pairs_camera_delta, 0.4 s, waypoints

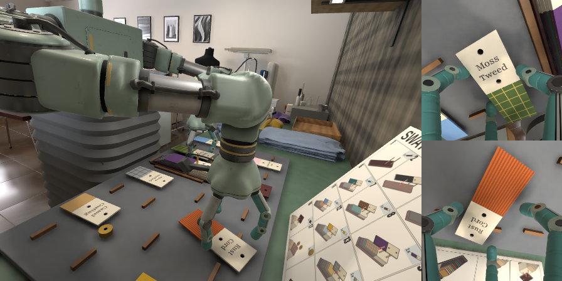R 31 165 383, -8 94 33, 67 -20 71, 92, tips 0 -55 147, 47 27 147, -47 27 147. L -49 38 754, -8 94 33, -44 27 -86, 74, tips 0 47 147, 37 -23 146, -38 -23 146. Base. Camera 330, 8 -94 -34

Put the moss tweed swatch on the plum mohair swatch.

R: position x=+0 y=+0 z=+0 grip=+1 thumb thumb_x=+0 thumb_y=+0 thumb_z=+0 index index_x=+0 index_y=+1 index_z=+0 middle middle_x=+0 middle_y=+1 middle_z=+0 | L: position x=+7 y=-48 z=-42 grip=-15 thumb thumb_x=+0 thumb_y=-5 thumb_z=+0 index index_x=+0 index_y=+3 index_z=+0 middle middle_x=+1 middle_y=+5 middle_z=-1 | base forward=+0 left=+0 turn_left=+0.0
